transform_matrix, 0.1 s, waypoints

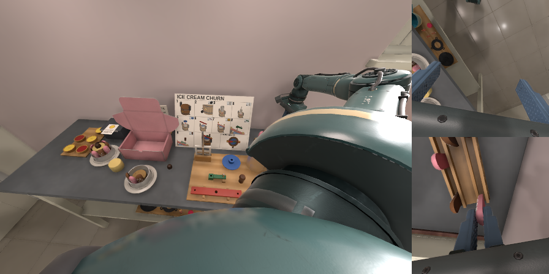R 221 -756 128, -1 0 -100, 89 -46 0, 10. L 300 230 386, 0 0 -100, 0 100 0, 110. Base. Head -43 45. Camera 89 -56 581, 52 -49 -70, -69 -73 0
right matrix: 0.464 0.886 -0.007 0.221 0.886 -0.464 -0.003 -0.756 -0.006 -0.005 -1.000 0.128; gripper: 0.010
left matrix: -1.000 -0.002 0.004 0.300 -0.002 1.000 -0.004 0.230 -0.004 -0.004 -1.000 0.386; gripper: 0.110
base: 0.000 0.000 0.000
head: -0.756 0.780

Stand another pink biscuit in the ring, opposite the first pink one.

right matrix: 0.249 0.968 -0.003 0.248 0.969 -0.249 0.002 -0.700 0.002 -0.003 -1.000 0.244; gripper: 0.008
left matrix: -1.000 -0.001 0.000 0.300 -0.001 1.000 0.000 0.230 0.000 0.000 -1.000 0.386
head: -0.744 0.778
